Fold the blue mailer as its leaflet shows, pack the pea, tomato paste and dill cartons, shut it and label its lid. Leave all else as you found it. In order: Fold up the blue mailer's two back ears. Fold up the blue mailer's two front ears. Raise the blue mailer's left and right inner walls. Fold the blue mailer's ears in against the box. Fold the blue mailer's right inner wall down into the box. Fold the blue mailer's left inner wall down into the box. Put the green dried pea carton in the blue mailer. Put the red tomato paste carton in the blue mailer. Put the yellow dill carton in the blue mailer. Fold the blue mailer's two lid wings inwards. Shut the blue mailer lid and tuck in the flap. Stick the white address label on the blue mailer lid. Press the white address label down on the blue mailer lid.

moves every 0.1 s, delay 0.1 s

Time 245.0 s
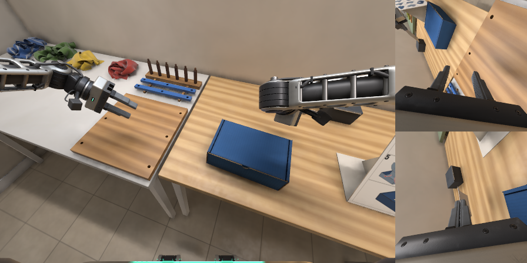C552 R578589339576553538476577441000e596529296 L443599350577564499436577502050e392527290 E500552

R457504476e458486523
R458503476e454484521
R460503477e452484518
R466504481499501501500e456488513 Le500503498
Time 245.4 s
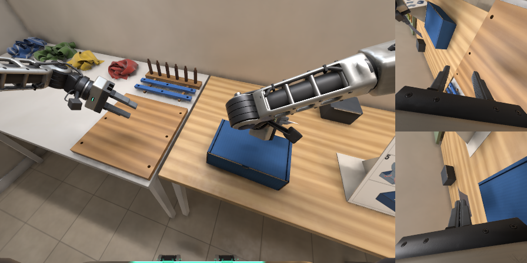C552 R559590329576553538475577441000e577523306 L443599350577564499436577501050e392526290 E500552

R473503486e465489507
R485502492500501500500e479494503
Re493498501
hold
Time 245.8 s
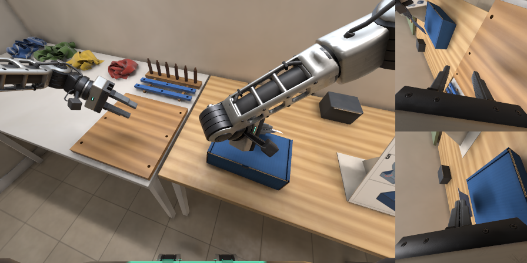C552 R550590323576553537475577441000e567519308 L443598350577564499436577501050e392526289 E500552

R501500500
R500502499
R499509498499502499500e491502502
R498517495499503498500e482504503
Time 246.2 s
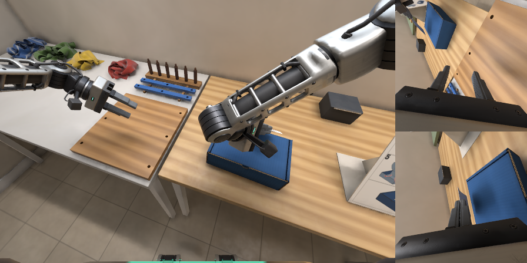C552 R550592323576553536474577441000e565520308 L443599350577564499436577501050e392527290 E500552

R495519491e483509503
R494518487e487515502
R494518486e489515502
R495520487
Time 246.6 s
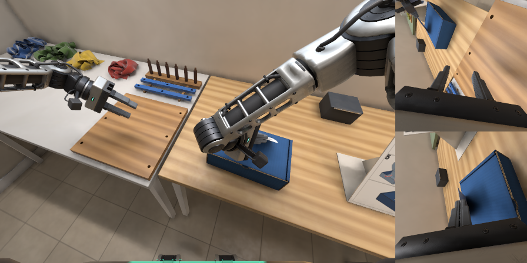C552 R548599319578552534474577441000e559525309 L443599350577564499436577501050e391527290 E500552

R495521490
R496521492
R497518495
R498514496500500501515
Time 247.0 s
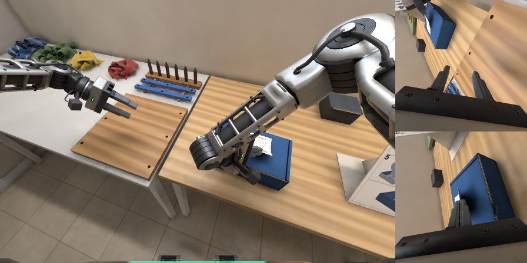C552 R546609315578552534474577441000e555533309 L443599350577564499436577502050e392527290 E500552

R499508498
hold
hold
hold
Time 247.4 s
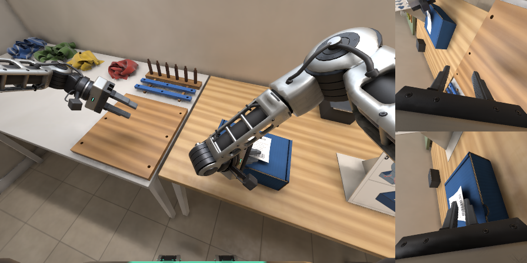C552 R546612314578553534474577441015e555535309 L443599350577564499436577502050e392527290 E500552

hold
R499499498
R495490489e493494500
R492482481e487482501
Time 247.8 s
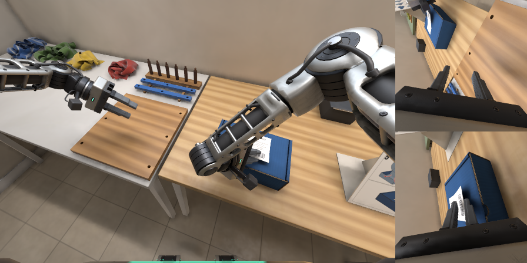C552 R545611313578553534474577441015e554534309 L443599350577564499436577501050e392527290 E500552

R494484486498498503500e494479500
R497491495495496506500
R500494500494495508500
R501495501495495508500
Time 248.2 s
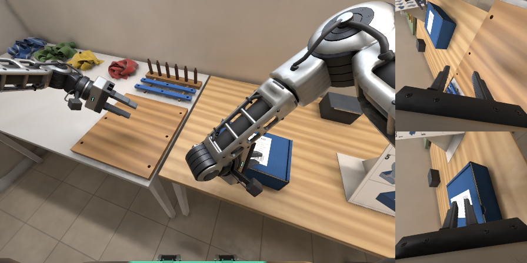C552 R543605308573559535472572437015e556525309 L443599350577564499436577501050e392527290 E500552

R501496503495495508500
R502497505495495508500
R503498507495495508500e528494496
R503499507495496508500
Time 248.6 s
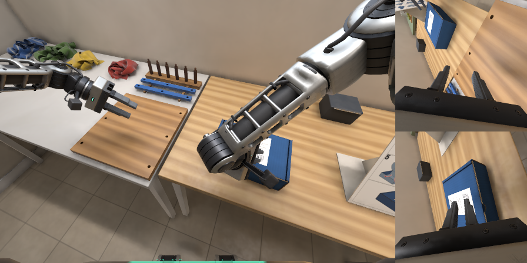C552 R544603310562570535468563429015e566521308 L443599350577564499436577502050e392527290 E500552

R502500504497498505500
R500500501
hold
hold
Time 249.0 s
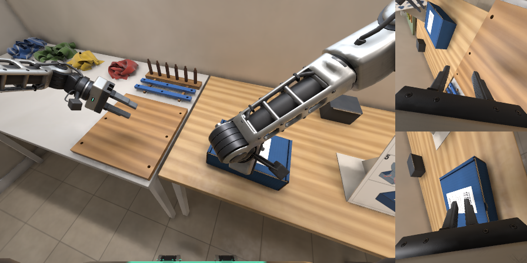C552 R544603311557575534467559426015e570520307 L443599350577564499436577502050e392527290 E500552

R503502504497498506485
R504504508494496511500
R505504510493495513500
R504504510493495514500
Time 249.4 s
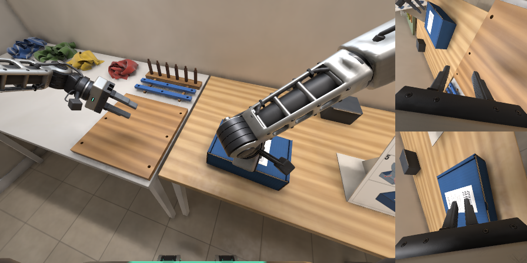C552 R545604313547582532464551422015e581518304 L443599350577564499436577502050e392527290 E500552

R504504509494495514500
R504505509494495514500e538505480
R504506509492496513500e535512480
R504508510491497512500
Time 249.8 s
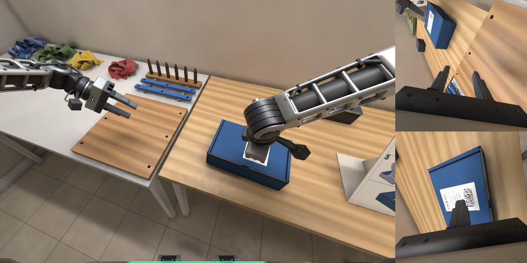C552 R547606318526593525461534415000e597520295 L443599350577564499436577501050e392527290 E500552

R504510510490498512500
R505511509489499511500
R505512509488499511500
R504513509489499510500
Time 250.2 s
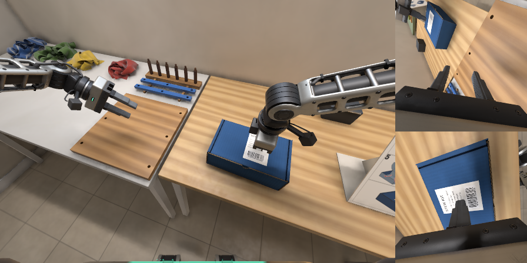C552 R549611322509599510459513410000e604524290 L443599350577564499436577502050e392527290 E500552

R502514506494499506500
R500513502
R500511499
R500507500
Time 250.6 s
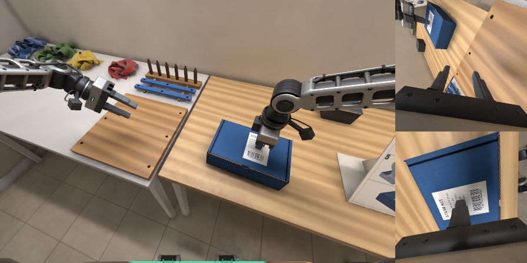C552 R550616324501600503459503409000e604527290 L443599350577564499436577501050e392527290 E500552

R500500500
R500495500
R498489501
R495486502500500500540
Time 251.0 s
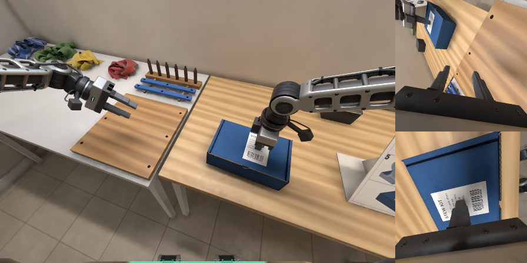C552 R550615324501600503459503409000e604526290 L443599350577564499436577501050e391527289 E500552

R491491504500500500540
R488497505500500500540
R490503504500500500540
R493506503500500500535e493500506
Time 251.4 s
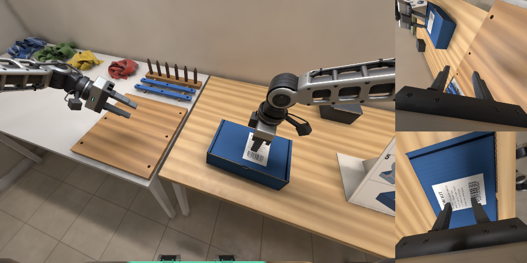C552 R546613326501600503459503409073e601526292 L443599350577564499436577501050e392527290 E500552

R496510502e494503505
R499512501e495505504
R501511499
R501506500
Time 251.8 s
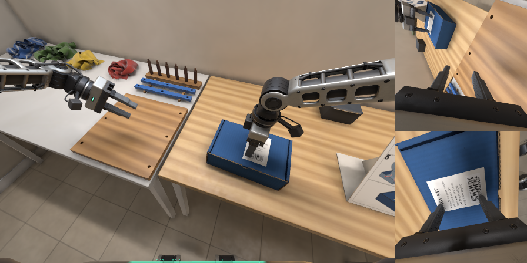C552 R545617326501600503459503409079e599527294 L443599350577564499436577502050e392527290 E500552

R500500500
R501495499
R507490497
R515488494
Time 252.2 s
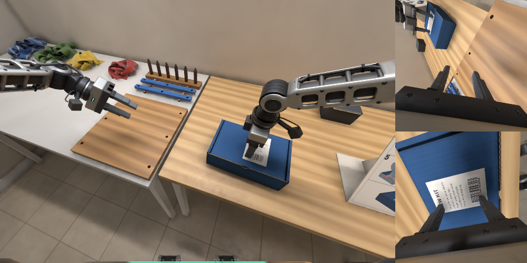C552 R545616326501600503459503409079e601526293 L443599350577564499436577501050e392527290 E500552

R523495490
R527502488
R519508492
R508511497
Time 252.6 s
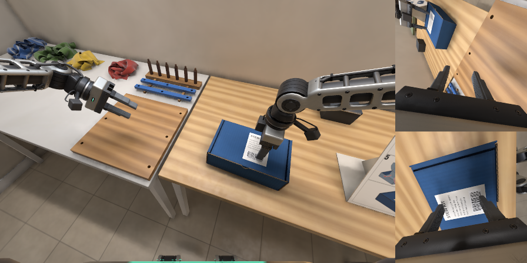C552 R555614322501600503459503409079e608526286 L443599350577564499436577502050e392527290 E500552

R501511499
R499507500
R500499500
R500491499e500493499
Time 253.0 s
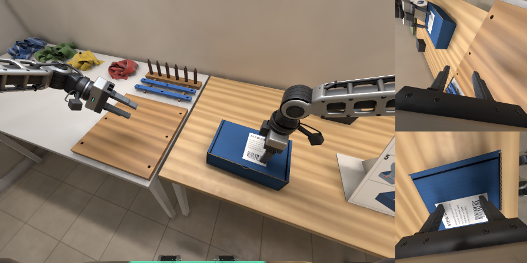C552 R556617321501600503459503409078e608527286 L443599350577564499436577502050e392527290 E500552

R501478495504500498500
R502468489508500497500
R504464486509500496500
R504467487508500496500
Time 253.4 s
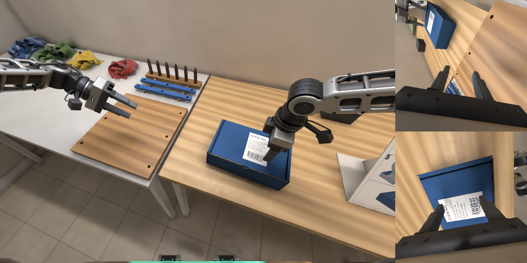C552 R556606318504599510460511409079e613521280 L443599350577564499436577502050e392527290 E500552

R502480492
hold
R500500500500500500500
hold
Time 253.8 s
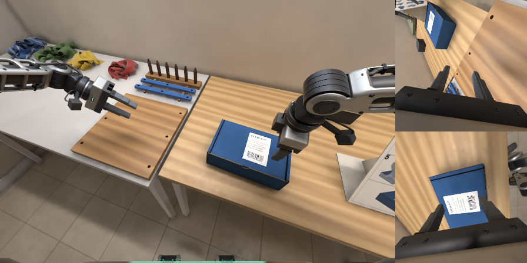C552 R557599315507599516460517410079e614519277 L443599350577564499436577501050e392527290 E500552

hold
hold
hold
hold
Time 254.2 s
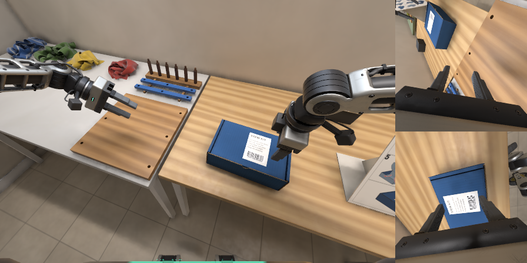C552 R557599315507598516460517410079e614519277 L443599350577564499436577501050e392527290 E500552

hold
hold
